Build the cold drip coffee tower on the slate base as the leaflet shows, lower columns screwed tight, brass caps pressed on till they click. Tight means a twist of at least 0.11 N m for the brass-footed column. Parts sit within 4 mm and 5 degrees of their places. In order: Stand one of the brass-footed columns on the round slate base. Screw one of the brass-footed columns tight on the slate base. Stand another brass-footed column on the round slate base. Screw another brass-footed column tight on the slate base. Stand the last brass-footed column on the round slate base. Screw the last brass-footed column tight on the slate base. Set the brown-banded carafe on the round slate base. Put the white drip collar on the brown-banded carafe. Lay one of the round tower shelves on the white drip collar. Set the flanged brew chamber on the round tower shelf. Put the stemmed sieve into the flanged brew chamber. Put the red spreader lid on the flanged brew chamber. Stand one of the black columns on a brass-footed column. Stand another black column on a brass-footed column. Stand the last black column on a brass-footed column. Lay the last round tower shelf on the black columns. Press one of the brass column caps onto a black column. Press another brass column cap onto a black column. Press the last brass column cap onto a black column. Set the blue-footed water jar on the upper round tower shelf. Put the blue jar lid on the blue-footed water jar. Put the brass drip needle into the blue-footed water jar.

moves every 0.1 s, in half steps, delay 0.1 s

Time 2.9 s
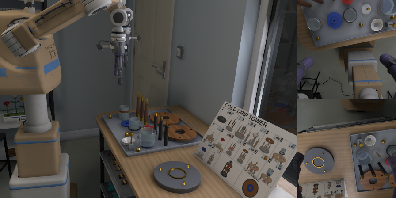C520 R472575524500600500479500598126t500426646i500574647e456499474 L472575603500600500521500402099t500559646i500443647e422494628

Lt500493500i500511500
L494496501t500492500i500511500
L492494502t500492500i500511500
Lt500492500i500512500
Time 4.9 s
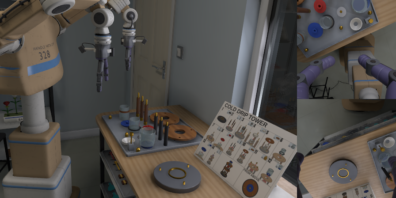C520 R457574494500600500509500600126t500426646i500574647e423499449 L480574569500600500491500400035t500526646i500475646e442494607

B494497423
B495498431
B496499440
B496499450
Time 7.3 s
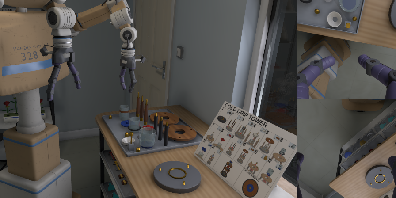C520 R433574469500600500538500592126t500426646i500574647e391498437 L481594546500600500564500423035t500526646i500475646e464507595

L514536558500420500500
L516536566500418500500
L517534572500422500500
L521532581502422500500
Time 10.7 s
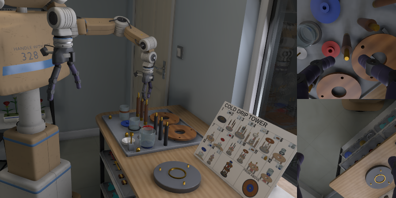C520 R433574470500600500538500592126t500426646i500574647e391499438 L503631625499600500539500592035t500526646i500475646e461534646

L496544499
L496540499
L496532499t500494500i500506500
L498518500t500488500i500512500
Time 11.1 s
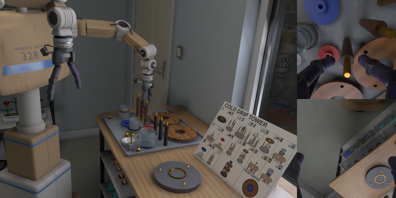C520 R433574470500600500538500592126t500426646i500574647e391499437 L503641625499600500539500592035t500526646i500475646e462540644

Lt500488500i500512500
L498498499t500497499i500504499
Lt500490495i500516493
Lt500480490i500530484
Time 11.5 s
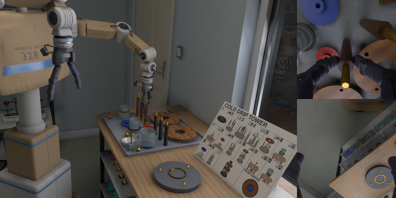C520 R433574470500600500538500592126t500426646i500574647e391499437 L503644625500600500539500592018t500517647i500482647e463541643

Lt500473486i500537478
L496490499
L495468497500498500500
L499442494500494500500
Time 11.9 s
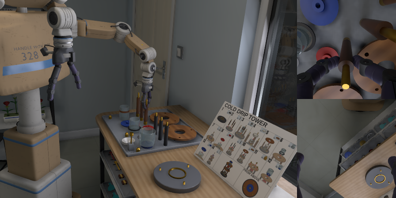C520 R434574470500600500538500592126t500426646i500574647e391499438 L503644625500600500539500592015t500515645i500484646e463541643

L503420485500472500500
L506410474500448500500e504458493
L512414464500428500500
L513428460500418502500
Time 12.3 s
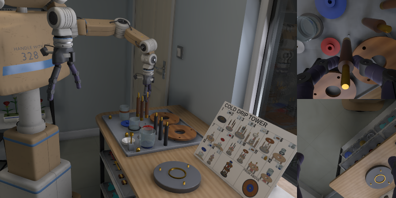C520 R433574470500600500538500592126t500426646i500574647e391499437 L505630622500600499522500598015t500515645i500484646e462534645

L513438458500416502500e518476461
L513440458500416502500e517464457
L513438458500416500500e516462453
L513438460500418500500e514466454
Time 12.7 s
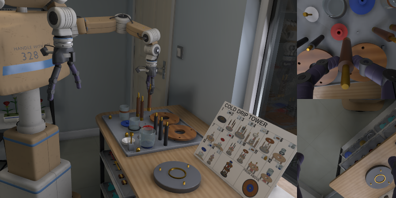C520 R434574470500600500538500592126t500426646i500574647e391499438 L508616614500600500463500593015t500515645i500484646e464528639

L511440460500422500500e511464452
L508450465500432500500e510468455
L503468479500456500500
L500484492
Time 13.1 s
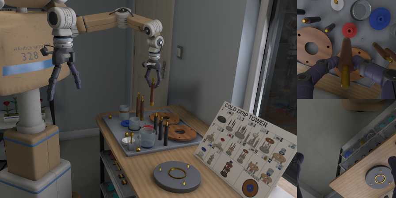C520 R433575470500600500538500592126t500426646i500574647e391499438 L511605606500600500420500561015t500515645i500484646e466521632

hold
hold
hold
hold
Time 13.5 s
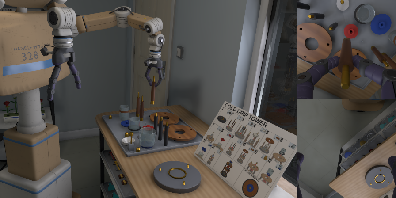C520 R433574470500600500538500592126t500426646i500574647e391499438 L512604605500600499416500555015t500515645i500484646e466520631

L494498499
hold
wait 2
B501499500
B504495500
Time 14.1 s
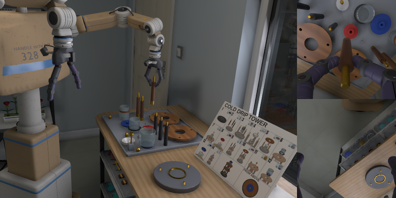C520 R433574470500600500538500592126t500426646i500574647e391499438 L512604605500600499416500555015t500515645i500484646e466520631

B509490500
B515485500
L497496495502500500500 B521480500
B525475500
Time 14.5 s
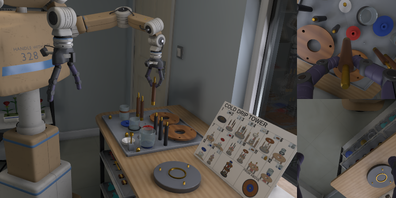C520 R435574465500600500538500592126t500426646i500574647e393499433 L513604601500600499416500555015t500515645i500484646e468520626

L497496497 B528472500
B533467500
B536464500
B539461500
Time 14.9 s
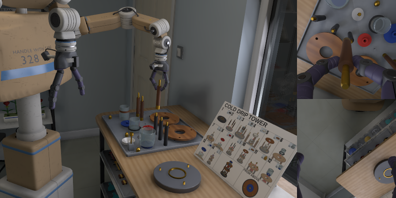C520 R441574450500600500538500592126t500426646i500574647e399499418 L519604586500600500416500555015t500515645i500484646e474520611

B541459500
B544456500
B544456500
B545455500
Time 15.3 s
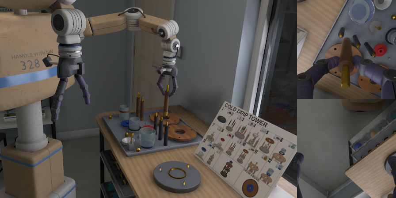C520 R451575428500600500538500592126t500426646i500574647e408499396 L529604564500600500416500555015t500515645i500484646e483520589

B545455500
B544456500
B542458499
B539461499
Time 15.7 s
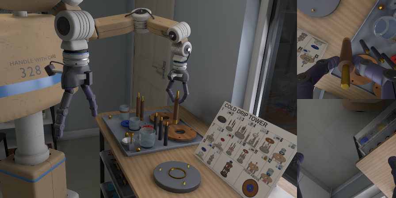C520 R462575401500600500538500592126t500426646i500574647e420499366 L540604537500600500416500555015t500515645i500484646e495520560

B537463500
B533467500
B530470500
B525475500
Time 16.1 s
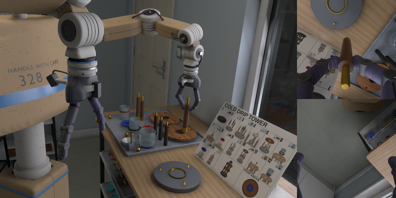C520 R469574384500600500538500592126t500426646i500574647e426498352 L547604519500600500416500555015t500515645i500484646e501520546

B520480500
B516484500
B511489500
B506494500
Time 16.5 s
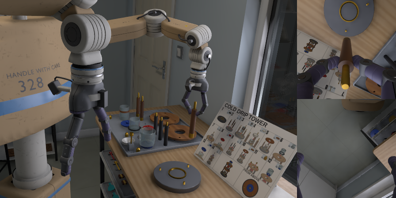C520 R474575372500600500538500592126t500426646i500574647e431498340 L552604508500600500416500555015t500515645i500484646e506520534

hold
hold
hold
hold
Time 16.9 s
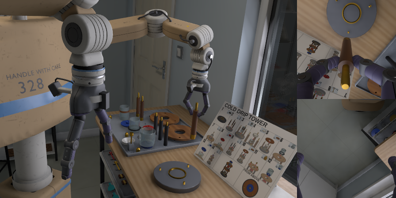C520 R474574370500600500538500592126t500426646i500574647e432498338 L553604506500600500416500555015t500515645i500484646e507520532

hold
hold
hold
hold
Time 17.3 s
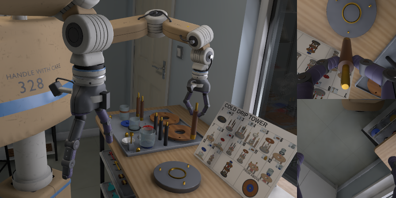C520 R475575370500600500538500592126t500426646i500574647e432499338 L553604506500600500416500555015t500515645i500484646e507520532

L492516502
L489540505
L487566505
L487582505
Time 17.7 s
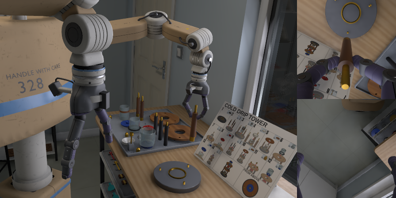C520 R474574370500600500538500592126t500426646i500574647e432499338 L552608506500600500416500555015t500515645i500484646e507522533

L490590502
L494588501
L496570499
L496546499
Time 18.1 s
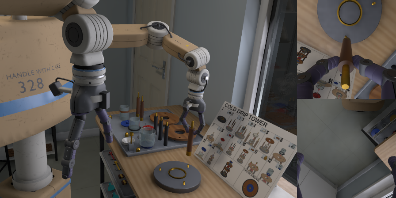C520 R474574370500600500538500592126t500426646i500574647e432499338 L551627507499600500416499555015t500515645i500484646e509533532

L496522499
hold
hold
hold
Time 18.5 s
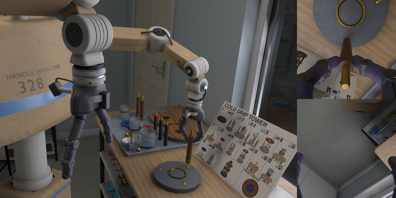C520 R474574370500600500538500592126t500426646i500574647e432499338 L551634507500600500416500555015t500515645i500484646e509537531

L496496499
L495496497
L494496483
L490496467
L488496458e509498469
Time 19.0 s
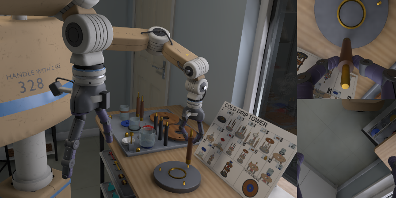C520 R474574371500600500538500592126t500426646i500574647e432499338 L550634505500600500416500555015t500515645i500484646e509537531

L488496456e509498467
L489494455e506498466
L490494457
L488496458
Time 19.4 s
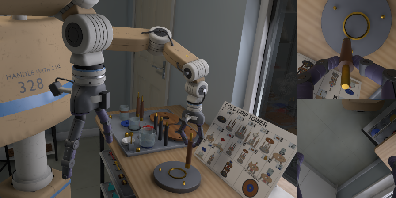C520 R474574370500600500538500592126t500426646i500574647e432499338 L549634496500600500416500555015t500515645i500484646e511536526

L488496458
L488496460
L488496458
L488496458
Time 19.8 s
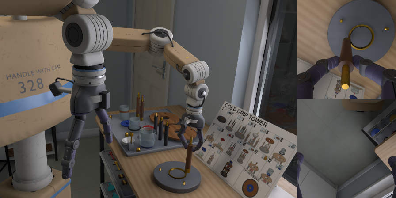C520 R474574370500600500538500592126t500426646i500574647e432499338 L547634487500600500416500555015t500515645i500484646e512537519

L488496458
L490496457
L490496459
L492496473
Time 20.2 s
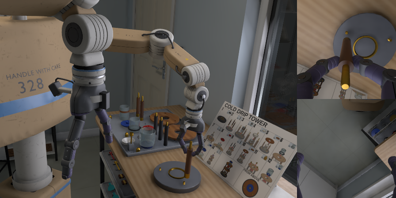C520 R474574370500600500538500592126t500426646i500574647e432499338 L546634479500600500416500555015t500515645i500484646e512538514

hold
hold
hold
hold
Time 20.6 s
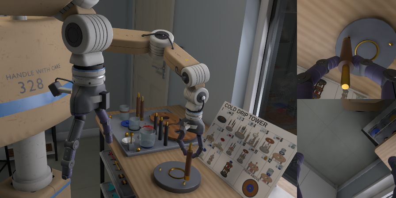C520 R474574370500600500538500592126t500426646i500574647e432499338 L545634477500600500416500555015t500515645i500484646e512538512

hold
L499496502
hold
hold
hold
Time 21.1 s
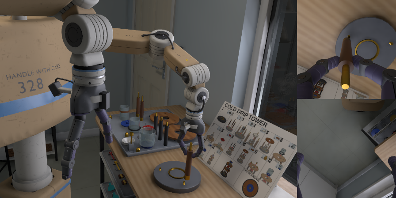C520 R474574370500600500538500592126t500426646i500574647e432499338 L546634477500600500416500555015t500515645i500484646e512538512

L500496518
L502496534
L504496542
L504496542
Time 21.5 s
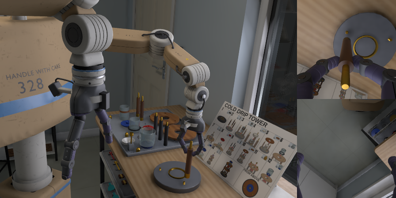C520 R474574370500600500538500592126t500426646i500574647e432499338 L546634481500600500416500555015t500515645i500484646e512538515

L506496542
L506496542
L506496542
L504496542
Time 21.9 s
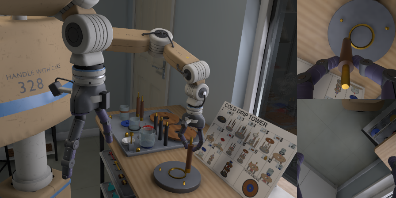C520 R474574370500600500538500592126t500426646i500574647e432499338 L548634490500600500416500555015t500515645i500484646e511537521

L503496540e497494515
L504496542
L503494540
L506494542
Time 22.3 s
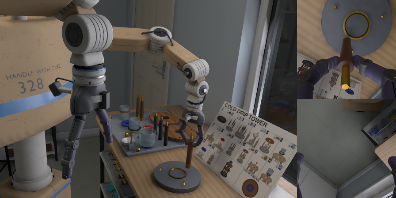C520 R474574370500600500538500592126t500426646i500574647e432499338 L550634499500600500416500555015t500515645i500484646e511536526

L505496540
L505496538
L500496525
hold
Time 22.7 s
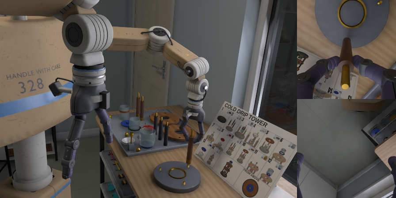C520 R474574370500600500538500592126t500426646i500574647e432499338 L551634507500600500416500555015t500515645i500484646e509536530

hold
hold
L498496499
hold
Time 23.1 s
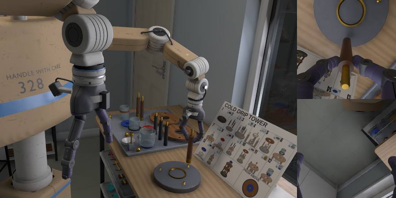C520 R474574370500600500538500592126t500426646i500574647e432499338 L551634507500600500416500555015t500515645i500484646e509536531

L494500501
L491502504
L489504505
L491504504
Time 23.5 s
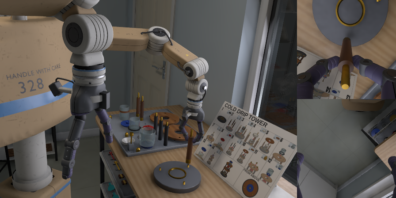C520 R474574370500600500538500592126t500426646i500574647e432499338 L551635508500600500416500555015t500515645i500484646e509537531

L492506502
L496506499
L496506499
L498506499
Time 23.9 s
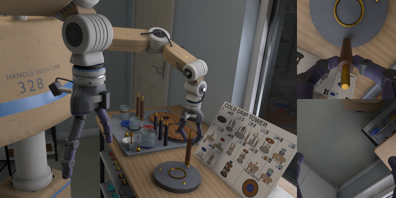C520 R474574370500600500538500592126t500426646i500574647e432499338 L550637508500600500416500555015t500515645i500484646e509538532

L496496499
hold
L498496500
hold
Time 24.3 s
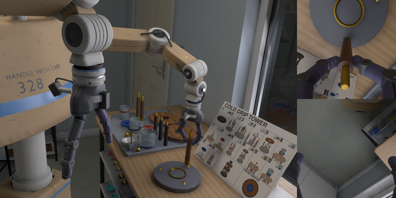C520 R475574370500600500538500592126t500426646i500574647e432499338 L550637508500600500416500555014t500515645i500484646e509538532

hold
Lt500476488i500537478
hold
L496492499
L496488499
L493490504
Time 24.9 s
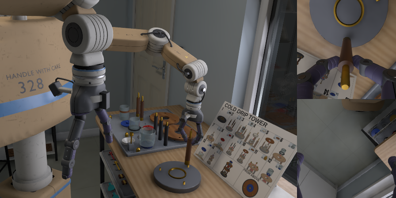C520 R474574370500600500538500592126t500426646i500574647e432499338 L550636508500600500416500555015t500515645i500484646e509538532

L488494509
hold
L492494502
hold
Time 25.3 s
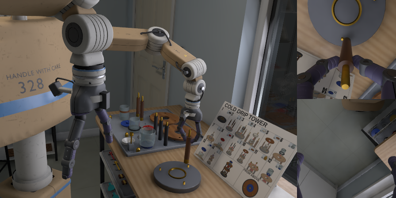C520 R474574370500600500538500592126t500426646i500574647e432499338 L549636510500600500416500555015t500515645i500484646e508537534

L496496499
L498496499
L504496491
L510496481
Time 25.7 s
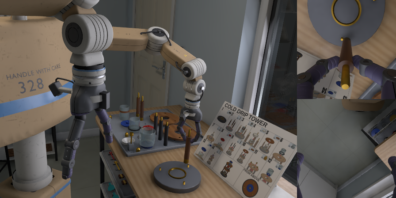C520 R474574370500600500538500592126t500426646i500574647e432499338 L549636510500600500416500555015t500515645i500484646e508537534

L508496484
hold
hold
hold
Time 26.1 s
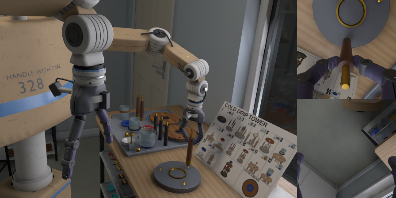C520 R475575370500600500538500592126t500426646i500574647e432499338 L551636507500600500416500555015t500515645i500484646e509538530

L494496501
L492498502
L489500505
L489500505
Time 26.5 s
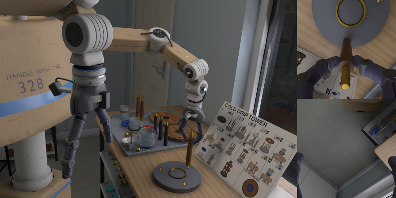C520 R474574370500600500538500592126t500426646i500574647e432499338 L551636508500600500416500555015t500515645i500484646e509538531

L493502504
L496506501
L496508499
L496496499
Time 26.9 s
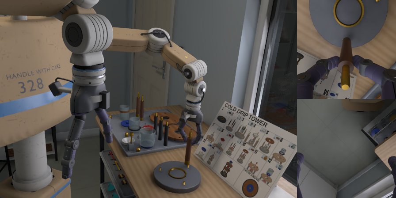C520 R474574370500600500538500592126t500426646i500574647e432499338 L550637508500600500416500555014t500515645i500484645e509538532

hold
hold
hold
hold
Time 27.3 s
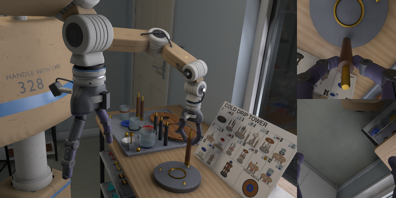C520 R475575370500600500538500592126t500426646i500574647e432499338 L550637508500600500416500555014t500515645i500484645e509538532

hold
L496492499
L498488499
L503488495
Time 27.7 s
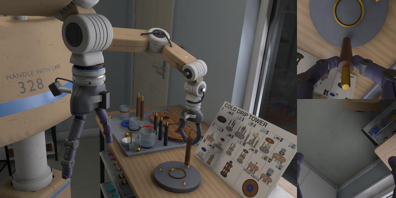C520 R474574370500600500538500592126t500426646i500574647e432499338 L550636508500600500416500555015t500515645i500484645e509538532

L506492490
L504496493
hold
L498496499
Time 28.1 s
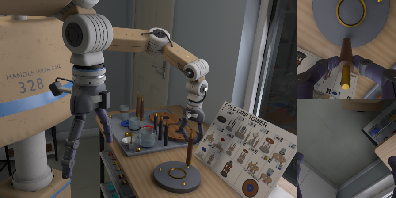C520 R474574370500600500538500592126t500426646i500574647e432499338 L551636507500600500416500555015t500515645i500484645e509538530

hold
hold
L496498499
L495500497
L495502497
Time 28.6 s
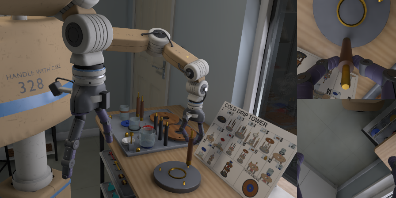C520 R474574370500600500538500592126t500426646i500574647e432499338 L551636507500600500416500555015t500515645i500484645e509538530

L496504499
L496506499
L496506499
L496506499
